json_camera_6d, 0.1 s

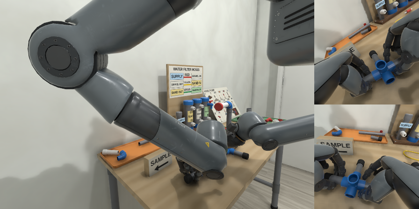R 198 236 571, -37 92 -13, -41 -3 91, 16, tips 18 22 124, 25 66 125, 6 44 68, -13 41 60. L 130 249 523, 19 95 26, 55 12 -83, 13, tips 15 -33 123, 25 -63 125, 6 -63 124, -14 -42 56. Camera 351, -4 -99 -16
{"right": {"position": [0.198, 0.236, 0.571], "rotation": [-0.831, -0.393, -0.393, -0.415, -0.034, 0.909], "gripper": 0.016, "thumb": [0.018, 0.022, 0.124], "index": [0.025, 0.066, 0.125], "middle": [0.006, 0.044, 0.068], "ring": [-0.013, 0.041, 0.060]}, "left": {"position": [0.130, 0.249, 0.523], "rotation": [0.815, -0.296, 0.499, 0.549, 0.119, -0.827], "gripper": 0.013, "thumb": [0.015, -0.033, 0.123], "index": [0.025, -0.063, 0.125], "middle": [0.006, -0.063, 0.124], "ring": [-0.014, -0.042, 0.056]}}

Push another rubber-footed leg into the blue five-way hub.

{"right": {"position": [0.204, 0.221, 0.572], "rotation": [-0.834, -0.394, -0.387, -0.407, -0.035, 0.913], "gripper": 0.024, "thumb": [0.018, 0.018, 0.124], "index": [0.026, 0.072, 0.125], "middle": [0.006, 0.044, 0.071], "ring": [-0.013, 0.041, 0.063]}, "left": {"position": [0.131, 0.249, 0.524], "rotation": [0.822, -0.295, 0.488, 0.538, 0.120, -0.834], "gripper": 0.000, "thumb": [0.023, -0.078, 0.097], "index": [0.023, -0.038, 0.114], "middle": [0.006, -0.041, 0.113], "ring": [-0.013, -0.043, 0.056]}}
